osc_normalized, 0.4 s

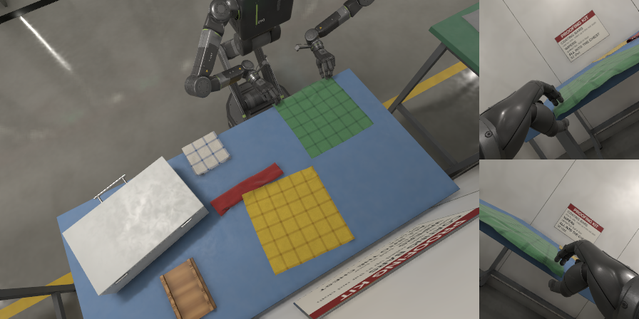R 364 -129 850, 70 12 -71, 70 7 71, 39, tips 15 19 125, 24 73 125, 6 74 125, -10 40 67, -22 39 59. L 367 180 849, 70 -13 -70, -70 7 -71, 36, tips 15 -23 124, 23 -73 125, 6 -74 125, -10 -40 65, -21 -39 59. Base. Camera 1009 -604 2019, -36 13 -92, 48 87 -6

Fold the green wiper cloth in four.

[0.103, -0.004, -0.003, 0.000, 0.000, 0.000, 0.19, 0.000, 0.000, 0.000, 0.000, 0.000, 0.000, 0.000, 0.000, 0.000, 0.000, 0.000, 0.000, 0.000, 0.000, 0.000, 0.102, 0.001, -0.010, 0.000, 0.000, 0.000, 0.16, 0.000, 0.012, 0.000, 0.000, 0.000, 0.000, 0.000, 0.000, 0.000, 0.000, 0.000, 0.005, -0.006, 0.000, 0.000, 0.000, 0.000, 0.000]
